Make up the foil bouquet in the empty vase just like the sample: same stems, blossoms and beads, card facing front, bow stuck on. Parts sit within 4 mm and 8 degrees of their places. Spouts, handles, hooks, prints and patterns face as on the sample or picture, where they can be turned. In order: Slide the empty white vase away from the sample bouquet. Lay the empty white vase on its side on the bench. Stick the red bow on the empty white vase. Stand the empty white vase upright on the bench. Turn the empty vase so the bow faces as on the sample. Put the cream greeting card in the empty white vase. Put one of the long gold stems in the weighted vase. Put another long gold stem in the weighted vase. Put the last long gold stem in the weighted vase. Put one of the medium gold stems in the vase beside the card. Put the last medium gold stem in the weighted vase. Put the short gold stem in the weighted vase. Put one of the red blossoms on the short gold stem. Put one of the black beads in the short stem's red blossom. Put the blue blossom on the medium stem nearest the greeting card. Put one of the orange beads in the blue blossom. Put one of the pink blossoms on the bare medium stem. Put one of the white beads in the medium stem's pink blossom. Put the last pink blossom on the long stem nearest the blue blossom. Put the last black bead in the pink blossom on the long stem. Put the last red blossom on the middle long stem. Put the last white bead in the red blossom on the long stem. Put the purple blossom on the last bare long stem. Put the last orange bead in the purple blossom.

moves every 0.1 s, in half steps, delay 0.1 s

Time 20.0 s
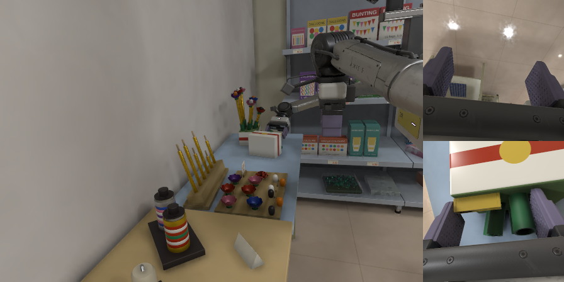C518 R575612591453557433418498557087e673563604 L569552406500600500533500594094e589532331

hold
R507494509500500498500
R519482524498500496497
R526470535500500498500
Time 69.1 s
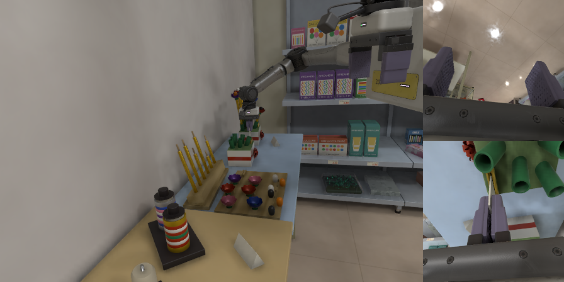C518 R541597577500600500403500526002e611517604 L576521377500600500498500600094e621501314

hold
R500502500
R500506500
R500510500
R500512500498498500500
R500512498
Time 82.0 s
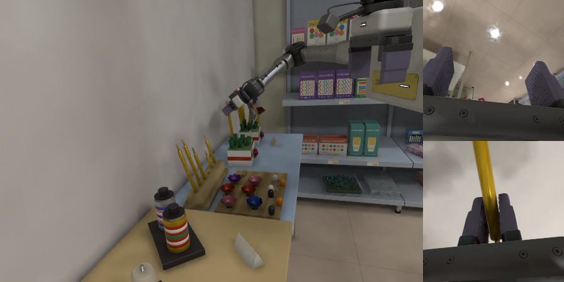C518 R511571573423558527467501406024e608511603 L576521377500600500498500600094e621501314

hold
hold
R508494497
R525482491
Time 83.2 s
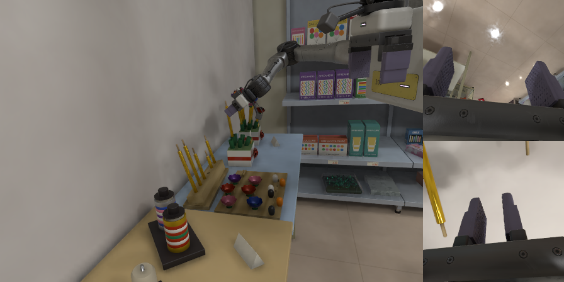C518 R512568541426561526467501405024e590509591 L576521377500600500498500600094e621501314

R449520389497500494500
R441520394497500494500
R438518399497498494500
R432518401497498492500
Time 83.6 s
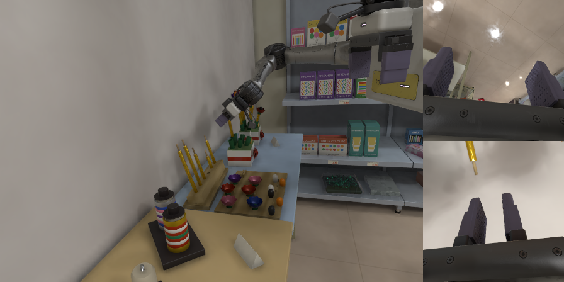C518 R500572517429565525468501405024e572512571 L576521377500600500498500600094e621501314

R426516404497500494510e439512396
R423516408499500494500e445512392
R423516414499498494500
R428516420498498496500
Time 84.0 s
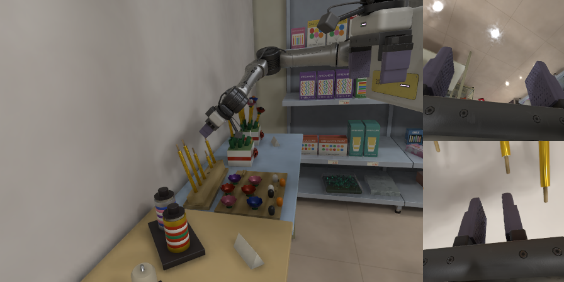C518 R483576496432569524468502405026e560515547 L576521377500600500498500600094e621501314

R440512435498500496500
R456508453
R475504473
R489502491
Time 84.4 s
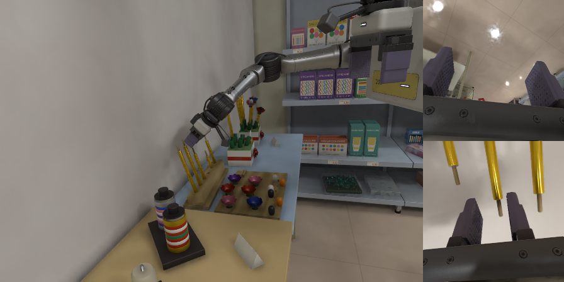C518 R474578484434571524468502405034e557520531 L576521377500600500498500600094e621501314

hold
hold
hold
R494516503
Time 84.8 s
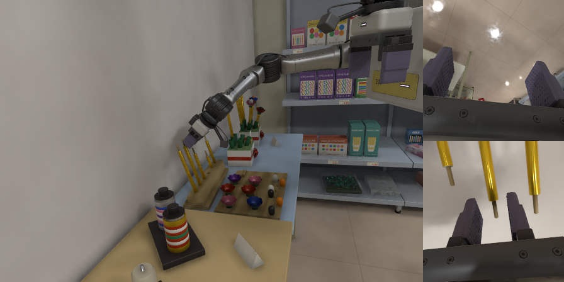C518 R473578484433571524468501405034e557520530 L576521377500600500498500600094e621501314

R489530505
R487534506502498500500
R485528506
R483524508500500500500
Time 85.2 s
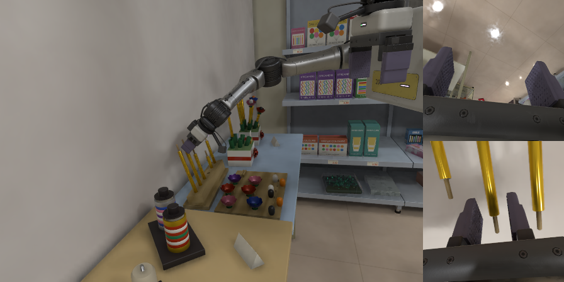C518 R471584485433571524469502405034e557524528 L576521377500600500498500600094e621501314

R483522508
R483520508
R485516506
R490510503
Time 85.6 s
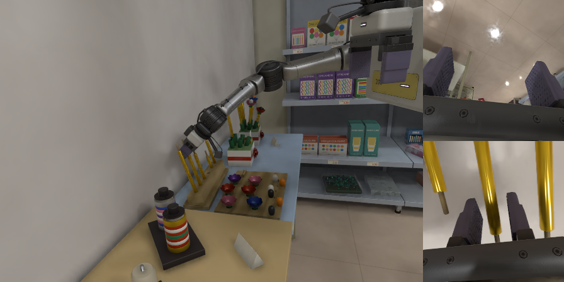C518 R467589487433571524468502405034e557528524 L576521377500600500498500600094e621501314

hold
hold
R500500502500500500497
hold
R500500500
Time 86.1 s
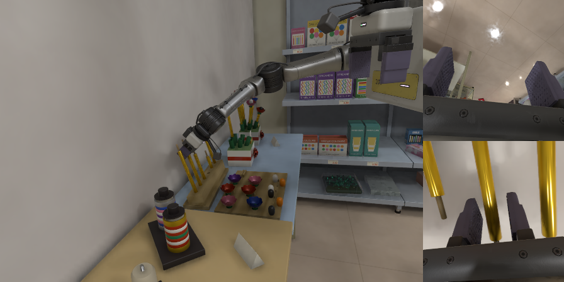C518 R466590487433571524469502405034e557529524 L576521377500600500498500600094e621501314

hold
R500500500500500500497
R500500500
R500500500500500500497
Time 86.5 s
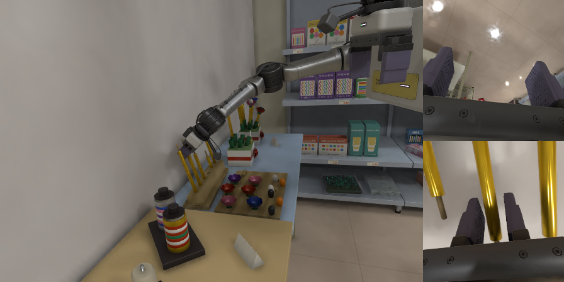C518 R466590487433571524469502405028e557529524 L576521377500600500498500600094e621501314

hold
R500500500500500500497
hold
R500498500500500500497
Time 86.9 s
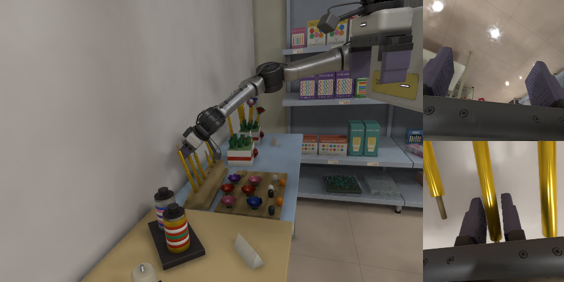C518 R466590487433571524469502405022e557529524 L576521377500600500498500600094e621501314

hold
R500500500500500500497
hold
R500500500500500500497
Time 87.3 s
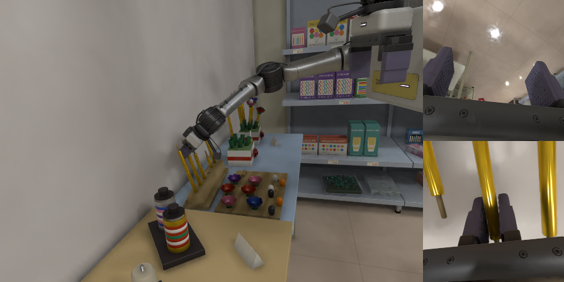C518 R466590487433571524469502405016e557529524 L576521377500600500498500600094e621501314

hold
R500500500500500500497
hold
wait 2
R494478501
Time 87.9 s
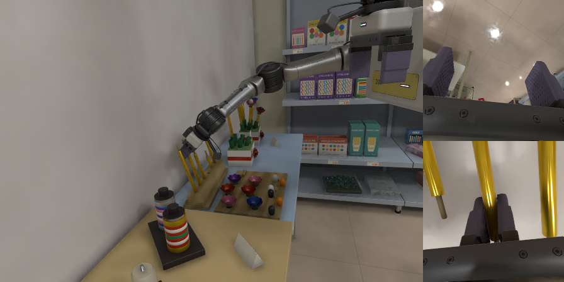C518 R466590487433571524469502405013e557529524 L576521377500600500498500600094e621501314

R488456501
R486438504
R491430507e495452511
R506426519e498446534
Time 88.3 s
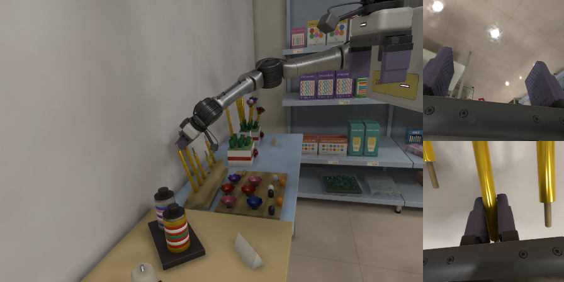C518 R464577488433571523469502405013e556522526 L576521377500600500498500600094e621501314

R527430537498502502500
R548444563496504504500
R562460583496504504500
R569466592496504504500
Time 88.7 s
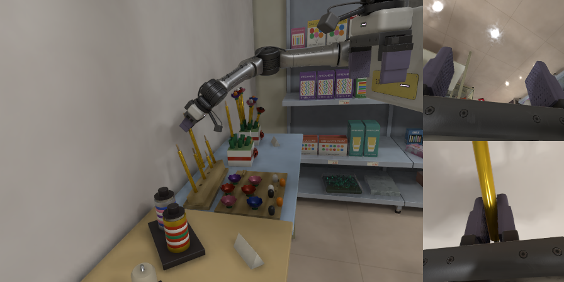C518 R471565498432570524467500406013e558513539 L576521377500600500498500600094e621501314

R571466592496504504500
R571468592495504505500e557470608
R571468592495504505500
R571466592496506504500
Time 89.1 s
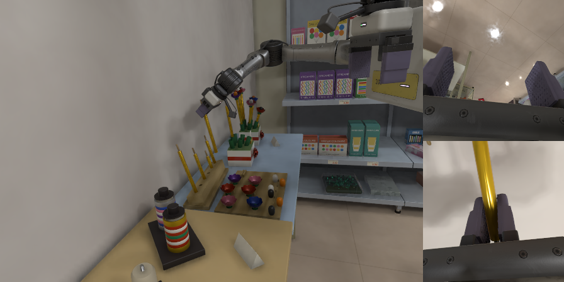C518 R488557521430567523464494407013e572505571 L576521377500600500498500600094e621501314

R571466592496506504500
R571468590496504504500
R571468592496504504500
R569468592495506505500
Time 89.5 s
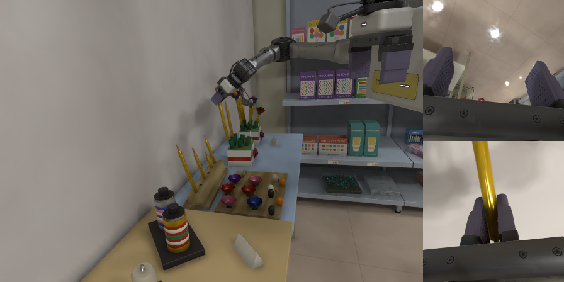C518 R504549541428565524461490408013e590504590 L576521377500600500498500600094e621501314

R569466592495506505500
R568470595496504504500
R562478599496504504500
R545494605496504504500
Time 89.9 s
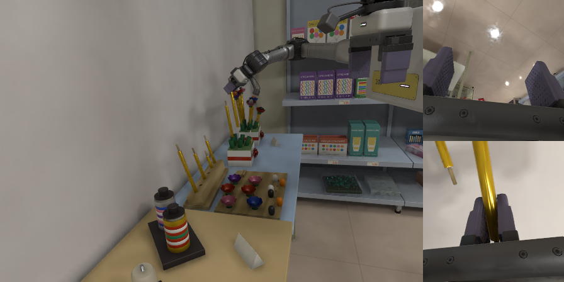C518 R517543560427564524459486410013e607505602 L576521377500600500498500600094e621501314

R525514610495506507500
R503534608495506507500
R486548604497504506500
R479554593496504504500e514508502
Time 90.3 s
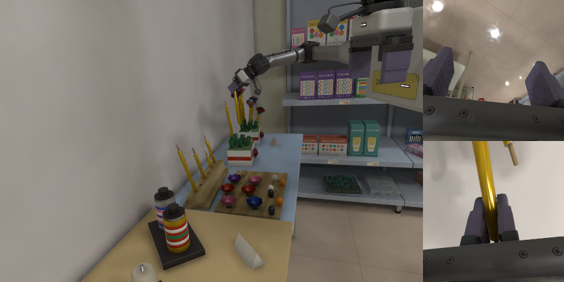C518 R519549586425561524456480412013e628512610 L576521377500600500498500600094e621501314

R479552575496504504500
R487544544
R495538513
R498520498
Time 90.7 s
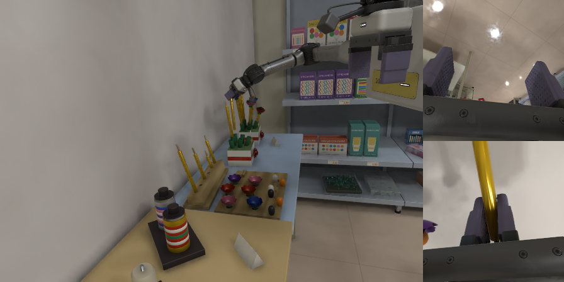C518 R516559597424560524455478413013e628513610 L576521377500600500498500600094e621500314

hold
hold
R500500500
hold
R500504498
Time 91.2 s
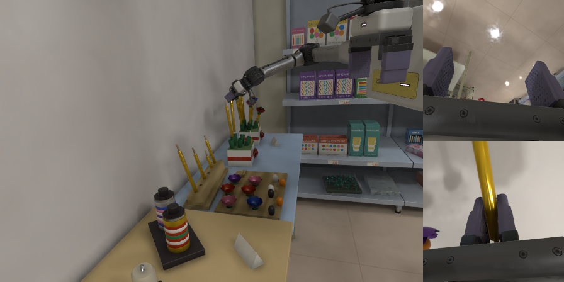C518 R516560597424560525455478413013e627513610 L576521377500600500498500600094e621500314

R500508498
R500512498
R500512498
R500512498
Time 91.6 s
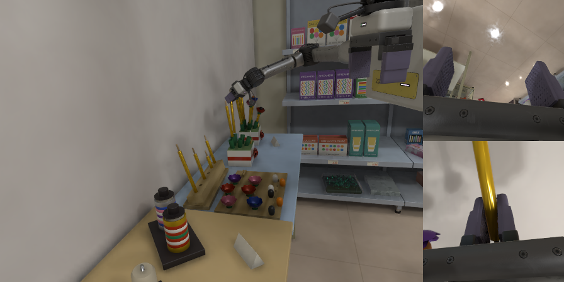C518 R516562596424560525455478413013e627514610 L576521377500600500498500600094e621500314

R500510498
R500510496
R500510496
R500512496
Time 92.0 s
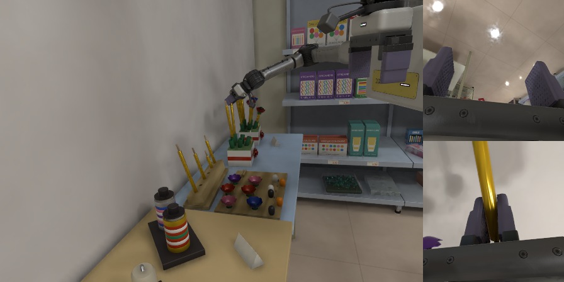C518 R516564596424560525455478413013e626514610 L576521377500600500498500600094e621500314

R500512498
R500510498
R502510498
R502510498
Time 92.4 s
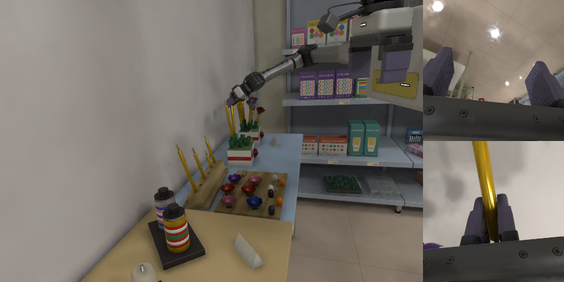C518 R516566595424560525455478413013e625515609 L576521377500600500498500600094e621500314

R500512498
R500512496
R500510496
R502510498
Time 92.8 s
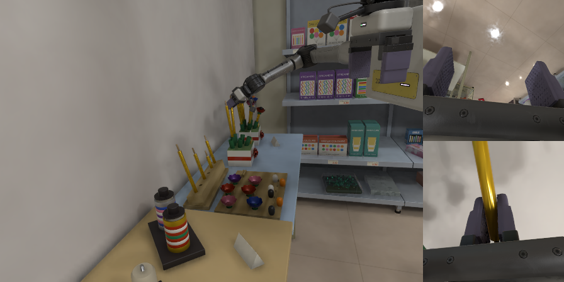C518 R516569594424560525455478413013e624515609 L576521377500600500498500600094e621500314

R502512498
R500512496
R500510496
R500508498
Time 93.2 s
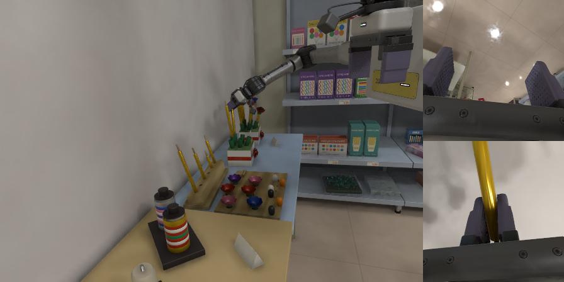C518 R516571594424560525455478413013e624516609 L576521377500600500498500600094e621500314

hold
hold
hold
R500500500500502500511
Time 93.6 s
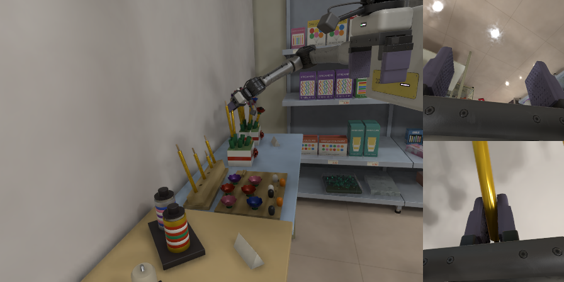C518 R516572594424560525455478413013e623516609 L576521377500600500498500600094e621500314

hold
hold
hold
hold
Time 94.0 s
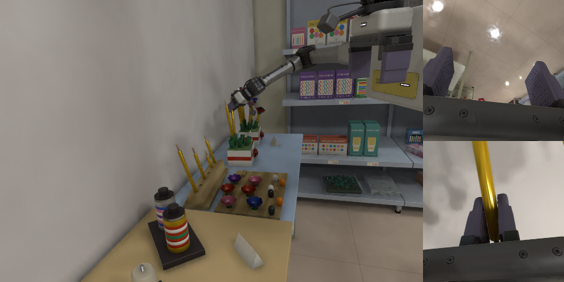C518 R516572594424560525454478414023e623516609 L576521377500600500498500600094e621500314

hold
R508494497
R523482491
R540470483
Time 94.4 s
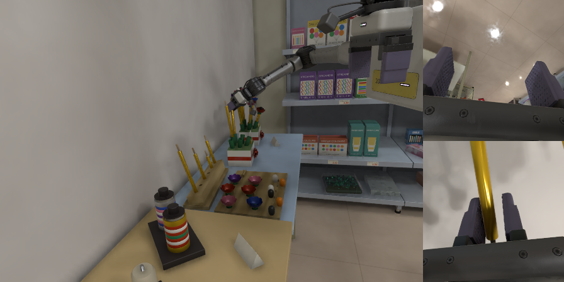C518 R517572593424560525454478414024e624516609 L576521377500600500498500600094e621500314

R551464472500498500500
R548472448502496500500
R538492413504496498500
R523506389504494496500
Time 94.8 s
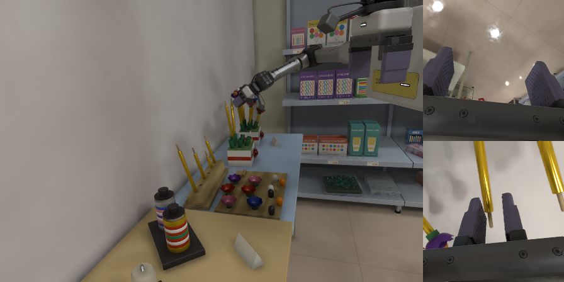C518 R528565584424560525455479413024e631515611 L576521377500600500498500600094e621500314

R510510380503492494500e434492484 Le502500500
R494512382503492494500e408488475
R472512386504492496500e391490463
R455516389503492494500e379492448
